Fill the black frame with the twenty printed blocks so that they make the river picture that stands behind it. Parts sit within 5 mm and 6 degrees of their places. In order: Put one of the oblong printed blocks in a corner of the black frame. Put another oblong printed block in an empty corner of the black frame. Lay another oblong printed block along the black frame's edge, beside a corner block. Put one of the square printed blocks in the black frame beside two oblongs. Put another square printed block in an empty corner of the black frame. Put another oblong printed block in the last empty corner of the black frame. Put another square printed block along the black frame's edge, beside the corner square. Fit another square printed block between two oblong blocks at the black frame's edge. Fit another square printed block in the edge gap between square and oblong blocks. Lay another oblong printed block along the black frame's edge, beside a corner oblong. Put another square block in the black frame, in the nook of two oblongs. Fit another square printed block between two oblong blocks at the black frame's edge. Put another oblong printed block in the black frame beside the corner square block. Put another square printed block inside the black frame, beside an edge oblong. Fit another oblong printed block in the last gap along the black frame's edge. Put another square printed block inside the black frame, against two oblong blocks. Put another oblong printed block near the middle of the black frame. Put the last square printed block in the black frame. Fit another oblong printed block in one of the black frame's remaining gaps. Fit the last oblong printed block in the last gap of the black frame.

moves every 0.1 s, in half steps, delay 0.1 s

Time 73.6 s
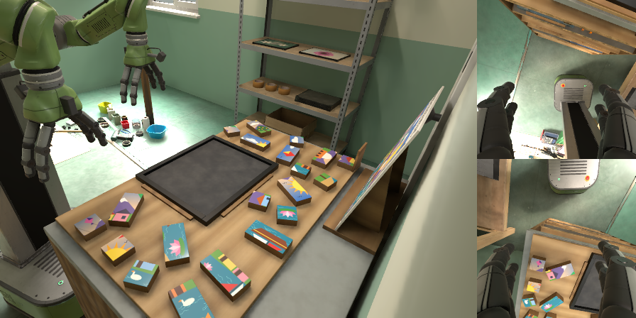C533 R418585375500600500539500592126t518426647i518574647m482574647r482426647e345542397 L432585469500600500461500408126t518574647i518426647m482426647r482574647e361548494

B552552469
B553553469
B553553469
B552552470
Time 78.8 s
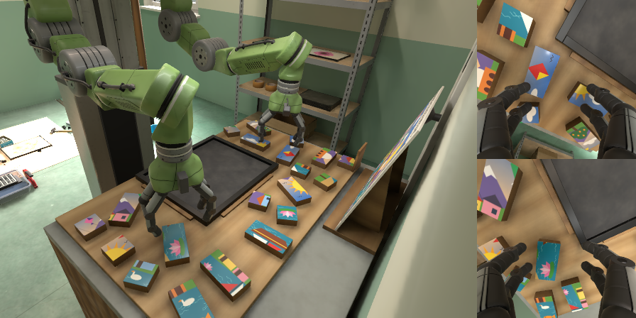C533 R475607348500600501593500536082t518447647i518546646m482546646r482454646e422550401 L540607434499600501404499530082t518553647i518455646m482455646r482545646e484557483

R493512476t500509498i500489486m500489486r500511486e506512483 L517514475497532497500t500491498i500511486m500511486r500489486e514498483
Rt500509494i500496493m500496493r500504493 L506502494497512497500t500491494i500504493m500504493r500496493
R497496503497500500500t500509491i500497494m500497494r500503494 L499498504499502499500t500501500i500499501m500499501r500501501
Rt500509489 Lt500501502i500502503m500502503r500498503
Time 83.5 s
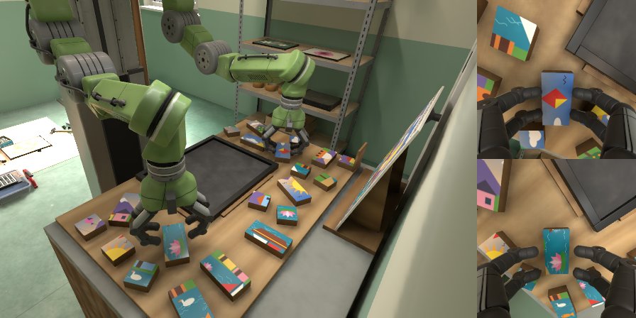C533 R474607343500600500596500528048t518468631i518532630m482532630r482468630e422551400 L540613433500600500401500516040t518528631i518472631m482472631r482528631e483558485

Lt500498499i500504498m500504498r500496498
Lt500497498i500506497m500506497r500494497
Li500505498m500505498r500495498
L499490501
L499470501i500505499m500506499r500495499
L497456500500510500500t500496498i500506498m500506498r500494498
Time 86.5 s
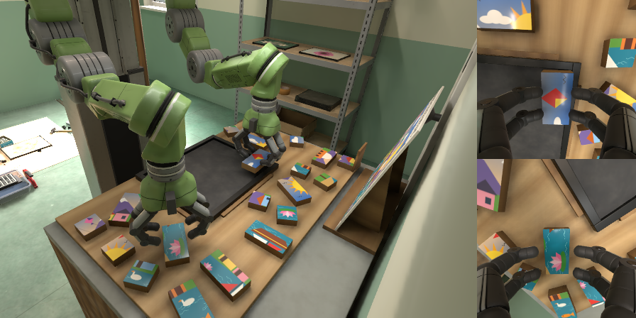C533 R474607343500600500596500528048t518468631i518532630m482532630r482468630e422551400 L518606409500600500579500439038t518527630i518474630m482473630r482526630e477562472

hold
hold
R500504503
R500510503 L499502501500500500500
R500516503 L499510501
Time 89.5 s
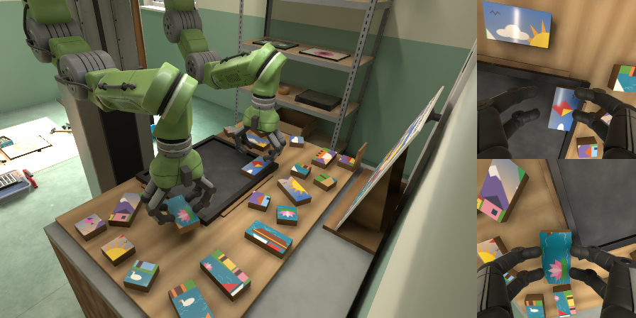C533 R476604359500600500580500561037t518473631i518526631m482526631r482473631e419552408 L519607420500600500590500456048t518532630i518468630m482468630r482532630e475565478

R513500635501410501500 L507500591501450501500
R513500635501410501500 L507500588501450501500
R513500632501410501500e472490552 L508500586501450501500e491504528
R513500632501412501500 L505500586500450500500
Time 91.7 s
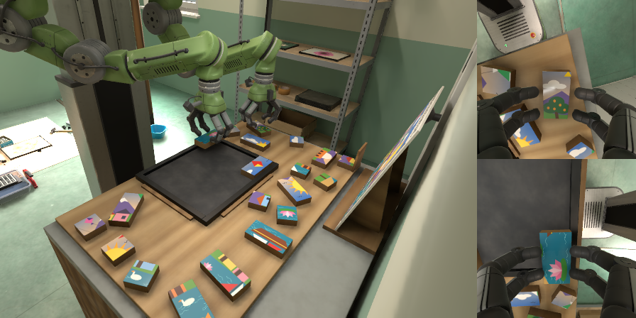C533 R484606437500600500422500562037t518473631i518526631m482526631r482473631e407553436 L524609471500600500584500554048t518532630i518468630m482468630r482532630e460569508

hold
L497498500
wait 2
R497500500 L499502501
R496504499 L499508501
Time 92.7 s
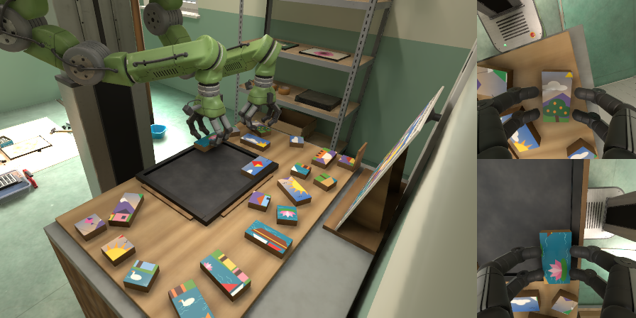C533 R483609436500600500422500562037t518473631i518526631m482526631r482473631e406554435 L524612471500600500584500554048t518532630i518468630m482468630r482532630e460570508

R499512504 L499506501
R497504503
Le500482500
Le500482500
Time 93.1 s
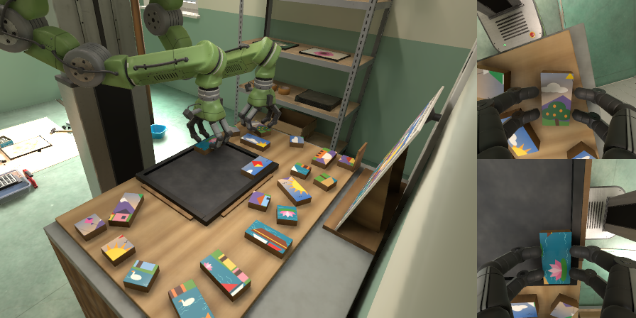C533 R483611437500600500422500562037t518473631i518526631m482526631r482473631e406555436 L524613471500600500584500554048t518532630i518468630m482468630r482532630e459571508

hold
hold
Rt500504498i500494498m500494498r500507498 Lt500498500i500503500m500503500r500497500
Rt500501499i500498499m500498499r500502499 Lt500496500i500505500m500505500r500495500
Rt500499500i500501500m500501500r500499500
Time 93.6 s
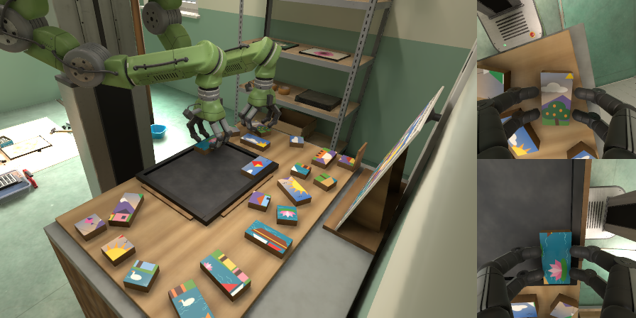C533 R483611437500600500422500562037t518473631i518526631m482526631r482473631e406555436 L524613471500600500584500554046t518531630i518469630m482469630r482531630e459570508

Rt500498500 Lt500494500i500505500m500505500r500495500
Rt500497500i500503500m500503500r500497500 Li500505500m500505500r500499500
Rt500497500i500503500m500503500r500497500 Lt500499499i500502499m500502499r500498499
Rt500497500i500505500m500505500r500496500 Lt500498499i500505498m500505498r500495499
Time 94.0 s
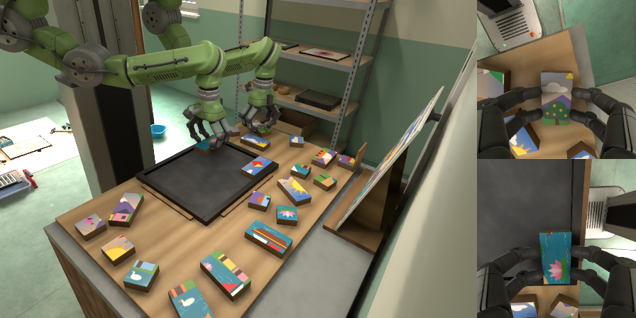C533 R483611437500600500422500562040t518471631i518527630m482527630r482472631e406555436 L524613471500600500584500554039t518527631i518472631m482473631r482527630e459570508

Li500505498r500495499
L497498500t500497499
R500488500 L499480501
R499478499500502500500 L499460499500496500500m500505498r500495498
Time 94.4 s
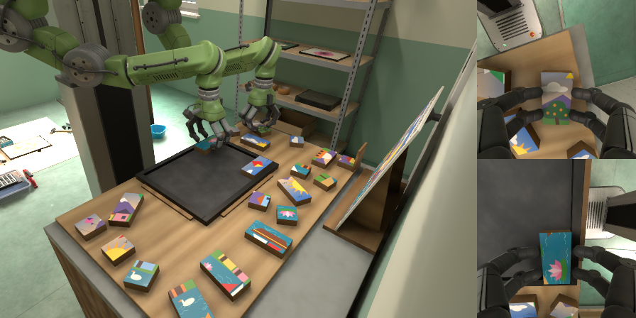C533 R483611437500600500422500562048t518468630i518532631m482532631r482469631e406555436 L524613471500600500584500554038t518527631i518474630m482473630r482527630e459569508

R489478486500516500500 L497454491500484500500t500496498i500506498m500506498r500494498
R477486470500532500500 L492462483500466500500i500507498m500507498r500493497
R463492447500558500500 L488478470500438500500t500495498i500508497m500508497
R452496427500578500500 L484490460500414500500
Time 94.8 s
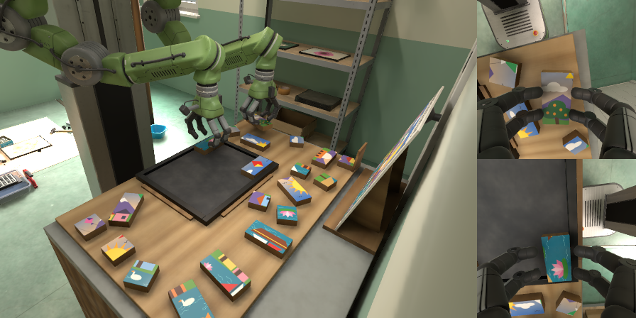C533 R482608434500600500429500570048t518468630i518532631m482532630r482468631e405554435 L524605469500600500577500563038t518527630i518473630m482473630r482526630e460565507

R445500417500588500500 L483498453500404500500
R445500417500590500500 L483498453500402500500
R445500417500590500500 L484498454500402500500
R445500417499590501500 L484498454499400499500
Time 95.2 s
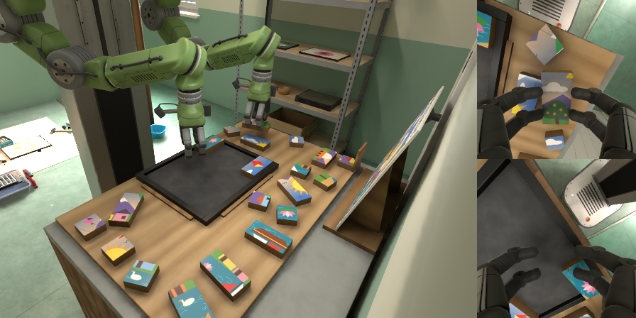C533 R472607418501600500480500598048t518468630i518532631m482532630r482468631e397557434 L521604460500600501524499597038t518527630i518473630m482473630r482526630e461560505

R445500417499590501500e482502501 L484498454499400499500e502490493
R445500417500590503500 L483500456497402500500
R445500417499588501500 L484500454499402501500
R446500418499588501500 L484498454500402500500
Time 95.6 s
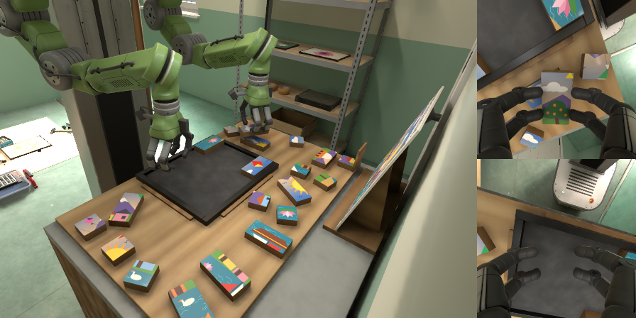C533 R459607399500600501550499587048t518468630i518532631m482532630r482468631e392558434 L517605450500600500448500585038t518527630i518473630m482473630r482526630e462555501

R446500418499590501500 L484498454500400500500
R447498415499590501500 L483498456499400499500
R445500417499590501500 L483498456499402499500
R445500417499588501500e509506489 L484498454499402499500e508496476
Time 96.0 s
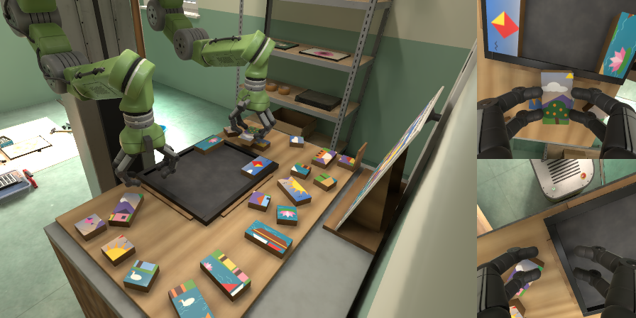C533 R448607381500600500592499539048t518468630i518532631m482532630r482468631e393561432 L514605440500600501405500531038t518527630i518473630m482473630r482526630e464550497

R445500420500588500500 L484498454499402499500e510498473
R446498418500590500500 L485498456500402500500e509490475
R448500417499590501500 L484500457499402501500e508480473
R449504421499586501500 L484502457499404499500e506482475
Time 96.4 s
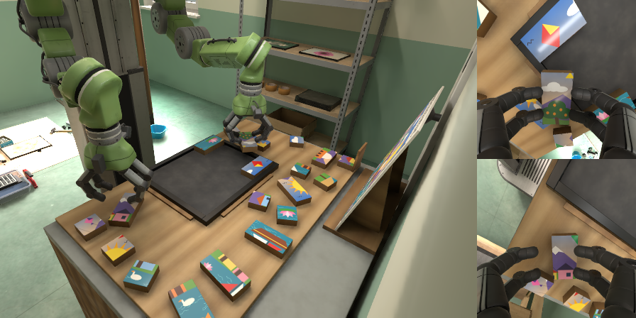C533 R437607364501600501597499476048t518468630i518532631m482532630r482468631e396562425 L511605431500600501407500463038t518527630i518473630m482473630r482526630e466548492

R456508437499570501500e506506475 L485504464499420499500e505488479
R468508456499550501500 L491504476499442499500
R482504478499528501500 L496502490499470501500
R494500494 L497502500499490501500
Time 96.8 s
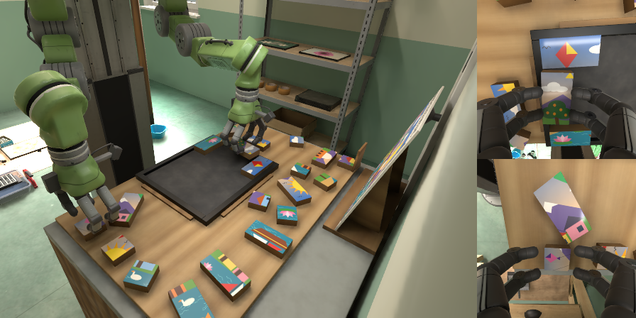C533 R430609352500600501579500438048t518468630i518532631m482532630r482468631e397563420 L509605424500600501435501424038t518527630i518473630m482473630r482526630e467546489

hold
hold
hold
hold
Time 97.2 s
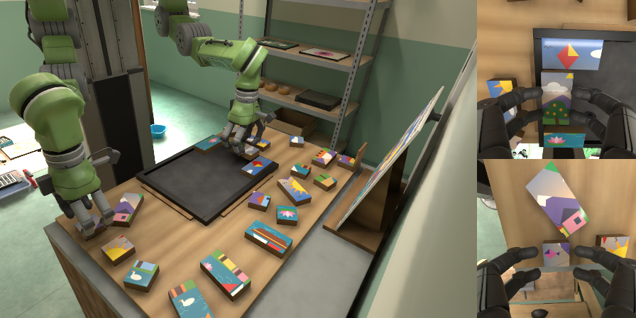C533 R429609351500600500576500435048t518468630i518532631m482532630r482468631e397563420 L509606424500600500438500421038t518527630i518473630m482473630r482526630e467546488

hold
R500498503 L500498503
R501498504
hold
hold
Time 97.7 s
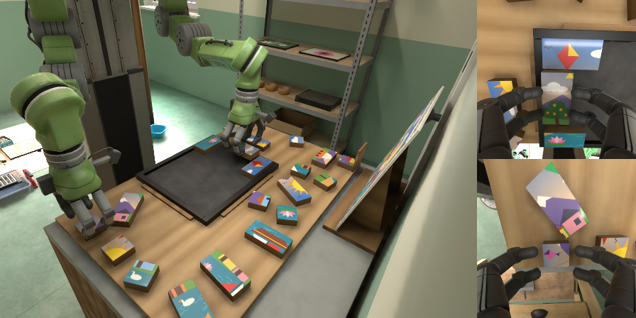C533 R430609352500600500576500435048t518468630i518532631m482532630r482468631e397563420 L509606424500600500438500422038t518527630i518473630m482473630r482526630e467546488

hold
R499502501 L497500503
R499508501 L497502503
R499510501 L497510503
R499510501 L500518503
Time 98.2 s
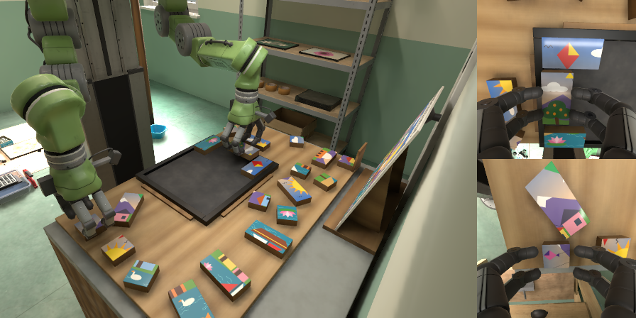C533 R430610352500600500576500435048t518468630i518532631m482532630r482468631e397563420 L508606424500600500438500422038t518527630i518473630m482473630r482526630e466546489

R499510501 L503522503
R499510501 L504520501
R500506503 L503514503
hold
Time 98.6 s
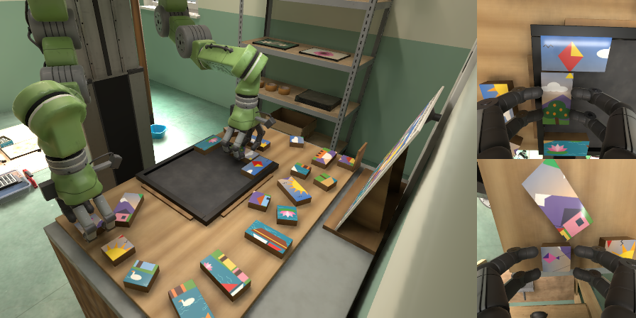C533 R429613351500600500576500435048t518468630i518532631m482532630r482468631e397564420 L509610424499600500438500422038t518527630i518473630m482473630r482526630e467548488

hold
hold
Rt500505500i500495500m500495500r500505500 Lt500497499i500504499m500504499r500496499
Lt500501500i500501500m500501500r500499500
Ri500495500m500495500r500505500 Li500499500m500499500r500501500
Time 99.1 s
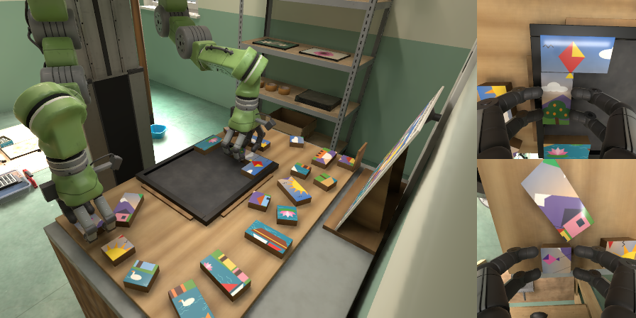C533 R430613352500600500576500435046t518469631i518531631m482531631r482469631e397565420 L509611424500600500438500422038t518527631i518473630m482473630r482526630e467548489

Rt500505500i500495500m500495500r500505500 Lt500502500i500498500m500498500r500502500
Rt500501500i500499500m500499500r500501500 Lt500503500i500497500m500497500r500503500
Rt500502499i500496498m500496498r500504498 Lt500504500i500495500m500495500r500505500
Rt500502498i500495498m500495498r500505498 L499500501
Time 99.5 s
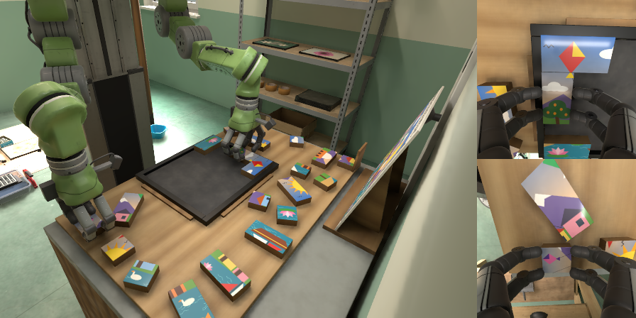C533 R430613352500600500576500435038t518473631i518527631m482527631r482474631e397565420 L509611424500600500438500422043t518530631i518471630m482471630r482529630e467548489

R499502501
R499490501t500503498 L499494501
R499468501t500504499i500494498m500494498r500506498 L499482501
R507456507500490500500i500493498m500493498r500507498 L504476501500508500500
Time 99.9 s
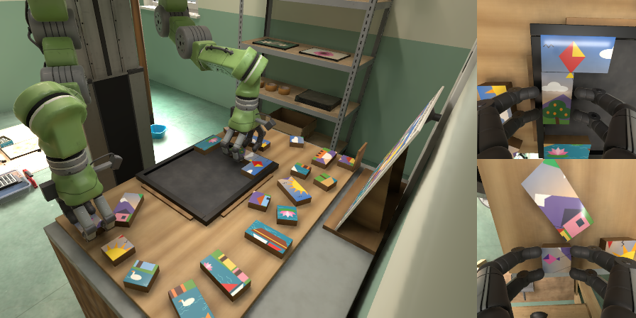C533 R430612352500600500576500435038t518473630i518527630m482527630r482474630e397564420 L509611424500600500438500422048t518532631i518468630m482468630r482532630e467548489

R521458519500474500500t500505498i500492497m500492497r500508497 L514480500500522500500
R540472536500450500500 L528486498500544500500
R564486552500424500500 L543488495500566500500
R579494562500408500500 L552486494500582500500
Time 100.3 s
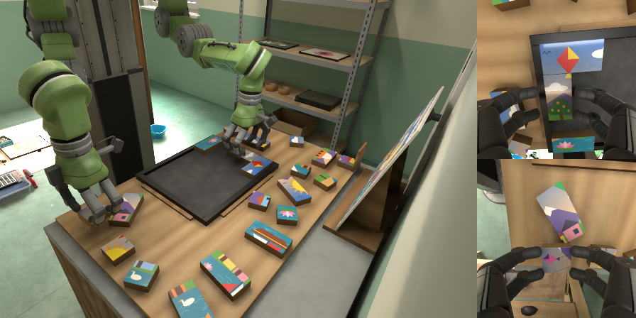C533 R435605356500600500590500456038t518473630i518527630m482527630r482474630e398560422 L513607423500600500422500437048t518532631i518468630m482468630r482532630e470547486

R584498567500402500500 L555484494500588500500
R582498568500400500500 L554484493499590499500
R582500568501400499500 L552484494499590499500
R582498568501400499500 L552482494499590499500
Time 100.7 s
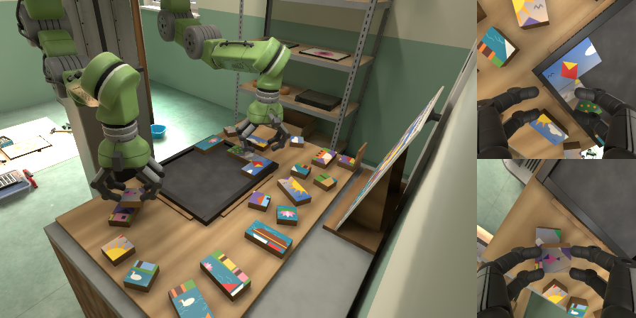C533 R450605368499600499599501515038t518473630i518527630m482527630r482474630e400559424 L523605422500600501401500486048t518532631i518468630m482468630r482532630e475547482

R581498567501400499500 L554482495500590500500
R584498567501400499500 L552482494500590500500
R584500567501400499500 L554482493499588499500
R582498565501400499500 L554482493499588499500
